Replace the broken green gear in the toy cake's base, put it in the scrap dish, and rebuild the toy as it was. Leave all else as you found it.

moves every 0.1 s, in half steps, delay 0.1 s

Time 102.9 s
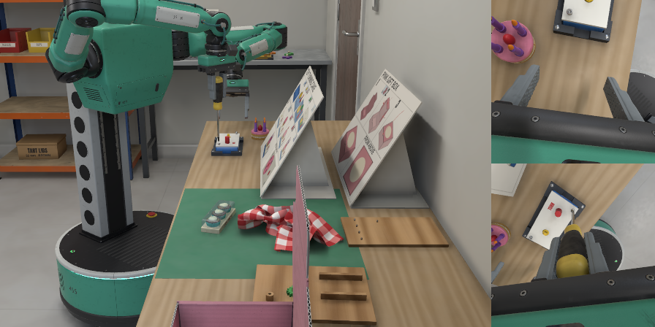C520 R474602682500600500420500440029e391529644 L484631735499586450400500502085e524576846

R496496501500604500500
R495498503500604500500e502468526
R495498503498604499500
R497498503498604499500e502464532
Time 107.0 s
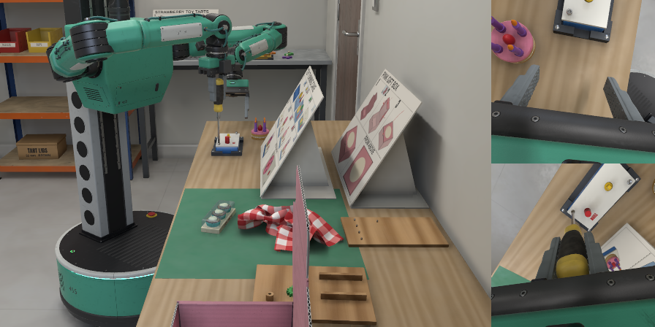C520 R474603683500600500567500575029e395551635 L484631735499586450400500502085e524576846

R499490502498584499500e499478508
R498496499500600500500e501480509
R500498500500604500500
R500498500500604500500e500480506
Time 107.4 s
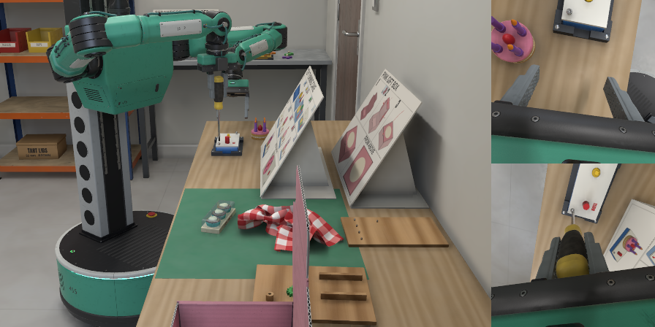C520 R475601683500600500595500533029e394547637 L484631735499586450400500502085e524576846

R499498497500604500500
R499498497500604500500e497478508
R499498497500604500500
R498496499498606499500e499476510
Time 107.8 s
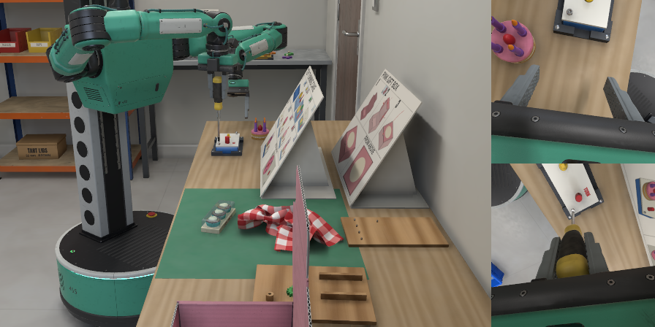C520 R475602683500600500590500457029e394542638 L484631735499586450400500502085e524576846

R498498499498606499500
R496498499498604499500e496476511
R496498499501604498500
R496496499501604498500e496472513
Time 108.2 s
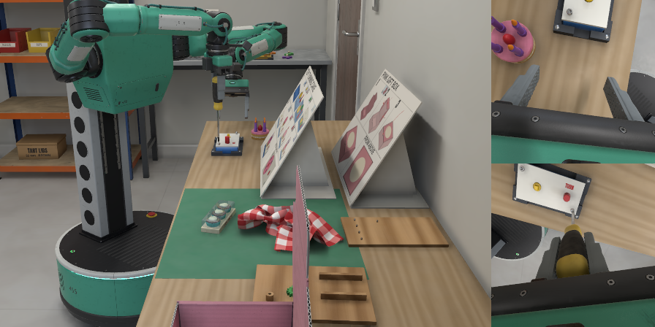C520 R475602682500600500534500406029e393537640 L484631735499586450400500502085e524576846

R497498497500604500500
R496498499500604500500e499472515
R496498499500606500500
R496496499498604499500e498470518
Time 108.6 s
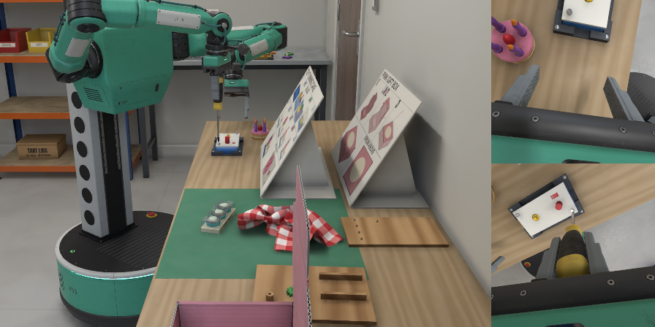C520 R475602682500600500458500409029e392531643 L484631735499586450400500502085e524576846

R496498501498604499500
R497498501499604497500e499468523
R496498501501604498500
R496498501501604498500e500468525
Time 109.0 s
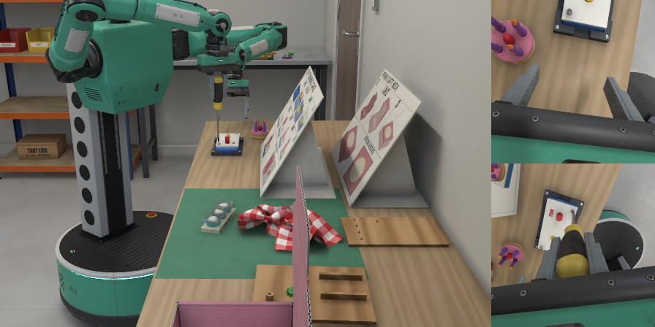C520 R474602682500600500406500465029e391524647 L484631735499586450400500502085e524576846

R496498501500604500500
R495496503500604500500e504466533
R495498503498598499500
R497498501498562499500
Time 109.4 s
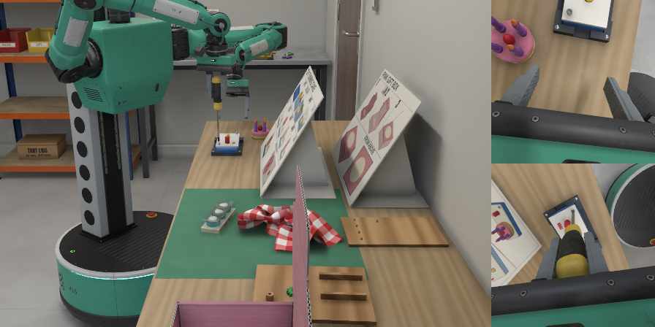C520 R474601682500600500409500541029e390517653 L484631735499586450400500502085e524576846

hold
hold
hold
R497508501
